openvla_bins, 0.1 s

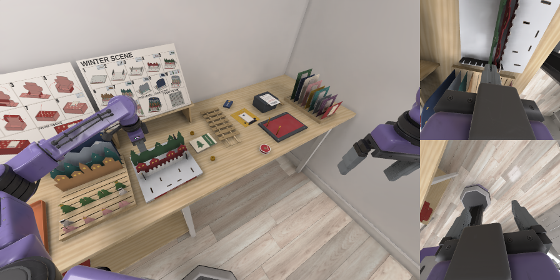R 372 72 397, 0 67 74, 99 12 -11, 94. L -284 33 708, 0 67 74, 52 63 -57, 2. Base. Camera 702, 0 -67 -74

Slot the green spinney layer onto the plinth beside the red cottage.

128 128 128 128 128 128 255 128 130 129 128 128 128 0 128 128 128
